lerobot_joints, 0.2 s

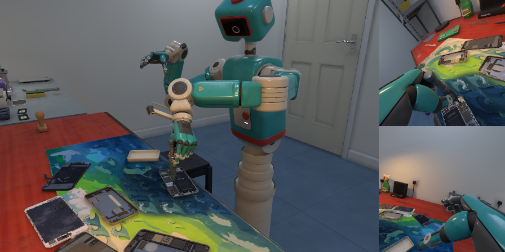R joints 54 38 5 140 57 -91 66, 355 -128 997, 45 66 -60, 88 -21 43, 63, tips 10 -8 81, 14 69 82, 3 70 83, -8 70 80, -19 69 68. L joints 105 38 -95 81 53 -96 129, 481 223 838, 33 -3 -94, -14 -99 -2, 5, tips 10 -20 82, 10 -40 83, 4 -30 43, -6 -28 38, -14 -27 35. Torso joints 206. Camera 745 728 1108, -49 -81 -31, -85 52 -1
{"right_j1.pos": 54.4, "right_j2.pos": 38.0, "right_j3.pos": 5.2, "right_j4.pos": 140.3, "right_j5.pos": 56.7, "right_j6.pos": -91.3, "right_j7.pos": 66.5, "right_grip.pos": 100, "right_thumb_x.pos": 9.8, "right_thumb_y.pos": -7.6, "right_thumb_z.pos": 81.3, "right_index_x.pos": 13.9, "right_index_y.pos": 69.4, "right_index_z.pos": 82.1, "right_middle_x.pos": 2.6, "right_middle_y.pos": 69.8, "right_middle_z.pos": 82.7, "right_ring_x.pos": -8.3, "right_ring_y.pos": 70.1, "right_ring_z.pos": 80.3, "right_little_x.pos": -18.6, "right_little_y.pos": 68.6, "right_little_z.pos": 67.6, "left_j1.pos": 104.7, "left_j2.pos": 38.4, "left_j3.pos": -95.5, "left_j4.pos": 81.2, "left_j5.pos": 52.6, "left_j6.pos": -96.2, "left_j7.pos": 129.3, "left_grip.pos": 8, "left_thumb_x.pos": 10.0, "left_thumb_y.pos": -19.8, "left_thumb_z.pos": 82.0, "left_index_x.pos": 10.2, "left_index_y.pos": -39.9, "left_index_z.pos": 83.1, "left_middle_x.pos": 4.0, "left_middle_y.pos": -29.7, "left_middle_z.pos": 42.7, "left_ring_x.pos": -6.2, "left_ring_y.pos": -28.2, "left_ring_z.pos": 37.5, "left_little_x.pos": -14.1, "left_little_y.pos": -27.0, "left_little_z.pos": 34.5, "t1.pos": 206.1}

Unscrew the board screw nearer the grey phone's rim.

{"right_j1.pos": 54.3, "right_j2.pos": 37.9, "right_j3.pos": 5.1, "right_j4.pos": 140.3, "right_j5.pos": 56.6, "right_j6.pos": -91.3, "right_j7.pos": 66.5, "right_grip.pos": 100, "right_thumb_x.pos": 9.8, "right_thumb_y.pos": -7.6, "right_thumb_z.pos": 81.3, "right_index_x.pos": 13.9, "right_index_y.pos": 69.4, "right_index_z.pos": 82.1, "right_middle_x.pos": 2.6, "right_middle_y.pos": 69.8, "right_middle_z.pos": 82.7, "right_ring_x.pos": -8.3, "right_ring_y.pos": 70.0, "right_ring_z.pos": 80.3, "right_little_x.pos": -18.6, "right_little_y.pos": 68.6, "right_little_z.pos": 67.6, "left_j1.pos": 104.4, "left_j2.pos": 47.5, "left_j3.pos": -94.5, "left_j4.pos": 90.4, "left_j5.pos": 51.0, "left_j6.pos": -83.9, "left_j7.pos": 115.2, "left_grip.pos": 0, "left_thumb_x.pos": 10.8, "left_thumb_y.pos": -29.5, "left_thumb_z.pos": 79.1, "left_index_x.pos": 12.4, "left_index_y.pos": -30.5, "left_index_z.pos": 79.9, "left_middle_x.pos": 4.0, "left_middle_y.pos": -29.7, "left_middle_z.pos": 42.7, "left_ring_x.pos": -6.3, "left_ring_y.pos": -28.3, "left_ring_z.pos": 37.3, "left_little_x.pos": -13.9, "left_little_y.pos": -27.0, "left_little_z.pos": 34.5, "t1.pos": 206.1}
